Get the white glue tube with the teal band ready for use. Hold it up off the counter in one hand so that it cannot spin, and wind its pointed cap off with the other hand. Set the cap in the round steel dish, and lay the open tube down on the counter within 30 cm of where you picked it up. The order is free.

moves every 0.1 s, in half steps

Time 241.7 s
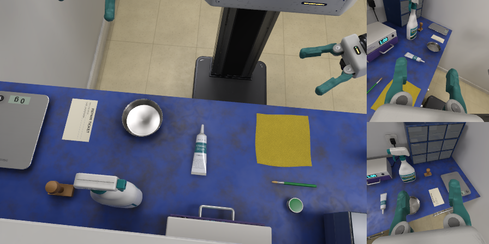C570 R453596337463549421408470525072e459599450 L560623323409535478477501597072e606538375

R503498501500500500497 L501498502
R504506495500498500500e495514493 L486504497503496498500
R507518485502494499493e486532480 L462512490508492494496
R510530476502486496500e485540471 L439522481519482485500
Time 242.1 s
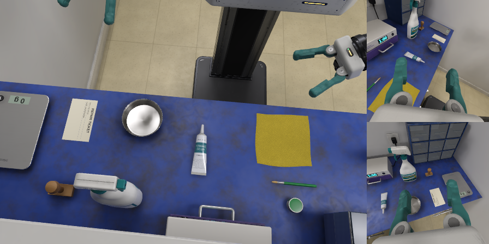C570 R454598336465549420407470523065e458602449 L557624322410537477475499597072e605538375

R513538467504478492496e486536476 L424528477527472476494
R514544464505470489500e490534478 L418534476533462470500
R517544464504468488496 L419536478535456469500
R517544464504468488500 L423538476533452470500
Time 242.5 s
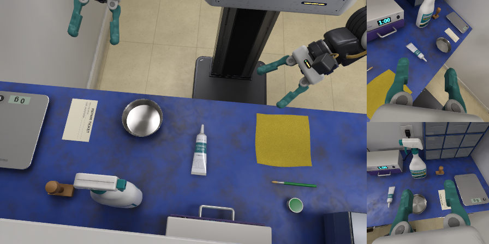C570 R456607328484553417403477503057e456608444 L539631316426559467450485585066e599537376

R518544463502468489496 L424540474530450470496
R518544463503466491500 L427544475527448472500
R518546463502466489496 L430548475525446473500
R517544464502468489500 L434552478523446474500
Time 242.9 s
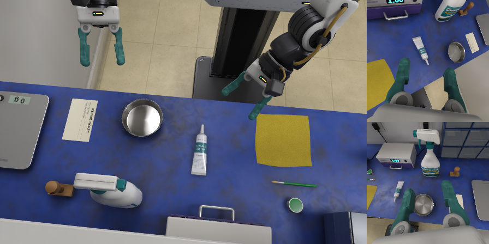C570 R459616321507556417403484482049e454613438 L525641311451577459422483561062e589541371

R518544466502468489496 L435556476521444474496
R516542467500468490500 L441560475515442473500e384562497
R516542467500468490497 L446566474511442473500e391576493
R515540468500472490500 L457572473507446475500e403586486
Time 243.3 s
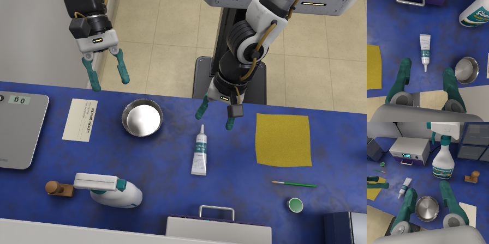C570 R462625314528555421408491461042e452620430 L513653306481588456404493527058e569552368

R514536471500480493500 L466578475504454481496e414594484
R512532475 L478576479501468487500e437588485
R511526480 L486570483e458574485
R508516487500500500500 L495548489e476548490
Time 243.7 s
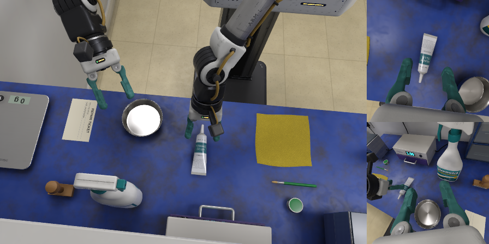C570 R463631309534555423411493455042e452623424 L509666302496590456400500509054e556569365

R505506497500500500497 L499522496
R503500501
hold
hold
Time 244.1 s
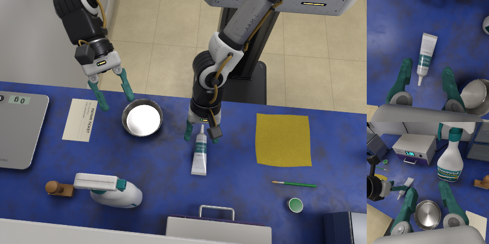C570 R463632308534555424411493455039e452624424 L509669301496589455400500509054e555571364

hold
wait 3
R505496504 L502498503
R505494504 L505496504
hold
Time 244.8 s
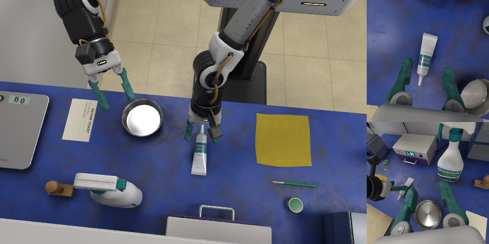C570 R464632308534555424411493455039e452623424 L509669301496589455400500509054e555571364

hold
hold
L503522498
L505546494500500500497
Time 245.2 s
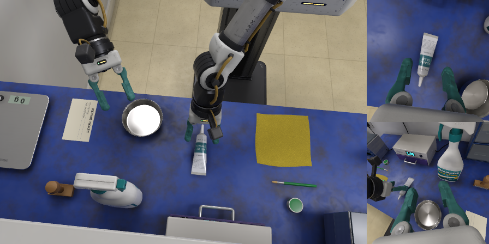C570 R464632308534555424411493455039e452623424 L509671301496589455400500509054e555571364

L506562491
L503560491500500500496
L502548492
L503536493
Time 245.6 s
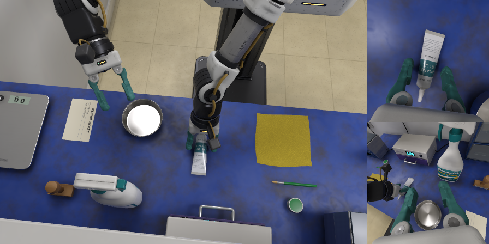C570 R464632308534555424411493455039e452623424 L509682299497590456400500508050e552581361

R502498503 L502518496
hold
L501498502
L502498503501500502476
hold
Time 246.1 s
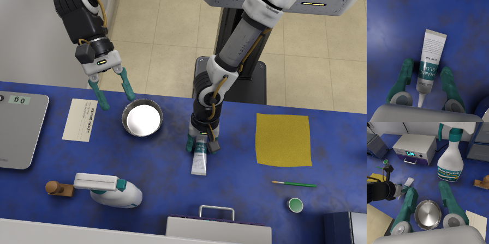C570 R464632308534555424411493455039e452623424 L509684298496589455400500508050e552583361

hold
L501498502
hold
hold
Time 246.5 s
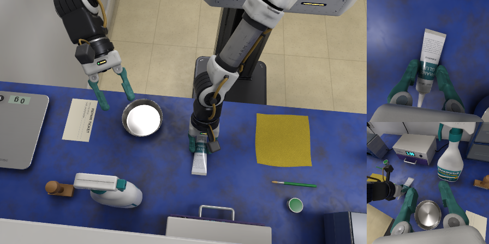C570 R464632308534555424411493455039e452623424 L509684298496590456400500508031e552583361

hold
L501498502500500500493
L501498502500500500504
hold
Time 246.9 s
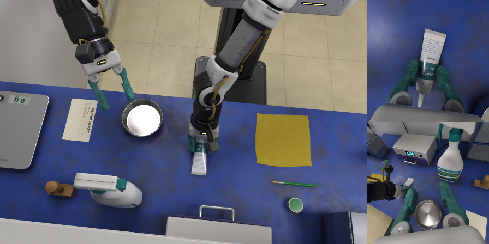C570 R464632308534555424411493455039e452623424 L509684298496590456400500508030e552583360

hold
hold
hold
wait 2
R527504501500498500500 L507468500
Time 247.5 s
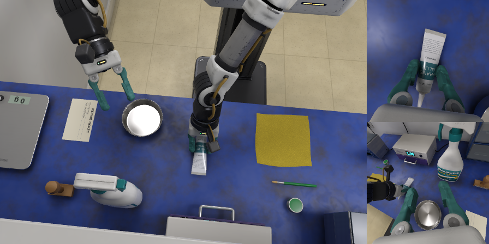C570 R464632308534555424411493455039e452623424 L509684298496590456400500508030e552583360

R555510499499496498497 L515440497501494504500
R584516498501492497500 L529418490506470523500
R598520498499488496495 L545418484512444543500
R607522497499486496500e504518481 L560424474517426556500
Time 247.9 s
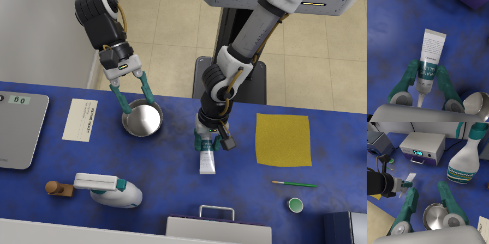C570 R474634308537554425412495452036e452624423 L512674297493590457400491497030e558571360

R610524495499484496500e505524475 L571438469521420559500
R610524495499484496500 L577454464527420557500
R609526493498484494495 L578464466529424553500
R608526494500486493500 L572474467525438543500
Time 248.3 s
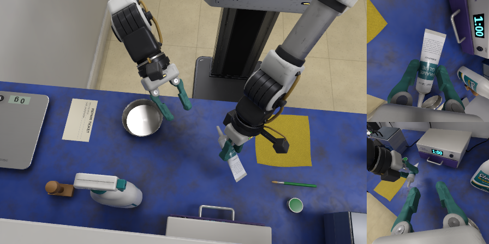C570 R497640306548552429418497443029e453628417 L527662290478591464430460441030e574562354

R605526491500486493500e507522454 L561482475519456531500
R597526489499488496500e510524452 L536490485510476518500
R584526488499490498497e513524452
R566522486 L503498501501498502500
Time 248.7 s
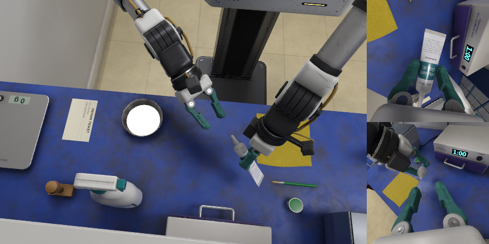C570 R516646304555550434423500436026e454632408 L535660286472590466450456425030e583560351

R550518485
R529512490
hold
hold
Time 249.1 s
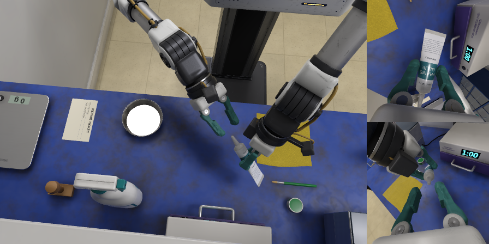C570 R523649301556550434424500435026e456634403 L535660286472590467450457425030e583560351

hold
hold
hold
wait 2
R500498500
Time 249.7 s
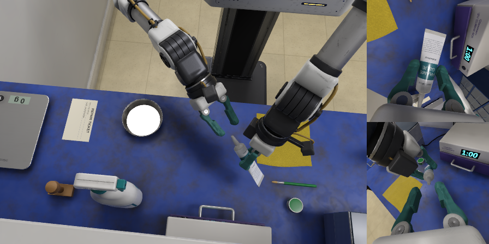C570 R523649301556550434424500436026e456634403 L535660286472590466450457425030e583560351

hold
hold
hold
R517510486500500500497
R531522471500500500496
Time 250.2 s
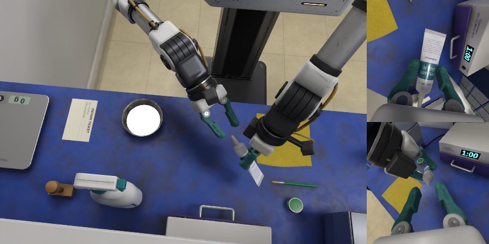C570 R523649300556550434424500436026e456634402 L535660286472590466450457425030e583560351

R537526465
R528520474
R517510486
hold
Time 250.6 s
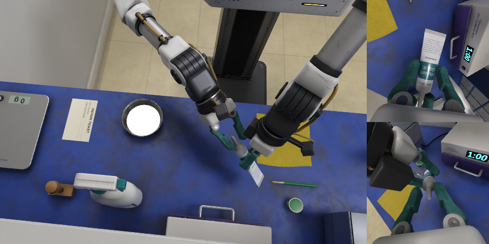C570 R528653294556550434424500435022e459636395 L535660286472590467450457425030e583560351

hold
R502498503500500500478
hold
hold
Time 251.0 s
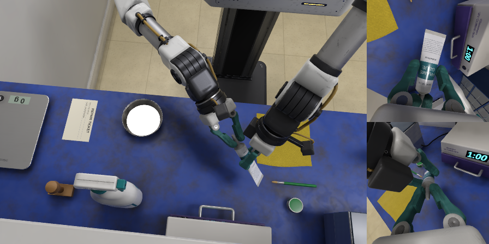C570 R528653294556550434424500435007e459636395 L535660286472590467450457425030e583560351

hold
hold
R502498503
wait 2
R502498503476478529500
R502498503450456558500e477454487
R502498503433440580500
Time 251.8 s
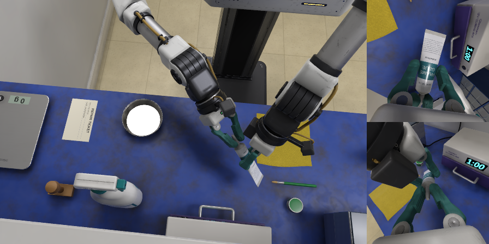C570 R528653294556550434430486430007e457632394 L535660286472590466450457425030e583560351

R502498503432438581500
R501498502432438581500
R501498502433440580500e482418474
R501498502433440580500
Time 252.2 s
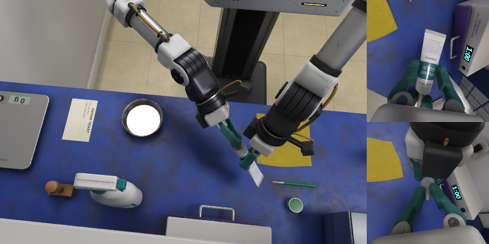C570 R528653294556550434492424435007e452617390 L535660286472590466450457425030e583560351

R502498503433440580500
R501496502432440581500
R501496502433440580500
R501496502432440581500
